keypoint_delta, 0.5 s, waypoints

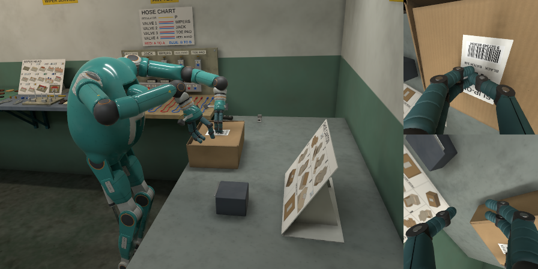R -12 534 1306, 46 89 -9, -68 41 61, 50, tips 0 -34 145, 12 33 147, -12 33 147. L 51 607 1567, -9 91 -41, 17 42 89, 0, tips 0 4 144, 12 -2 146, -12 -2 146. Base. Camera 735, -2 37 93, 100 6 0

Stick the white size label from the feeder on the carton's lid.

R507496480493506499487502509t500500500i500502500m500502500 L476482504500500502499500502t500494496i500507497m500506497 B500500500
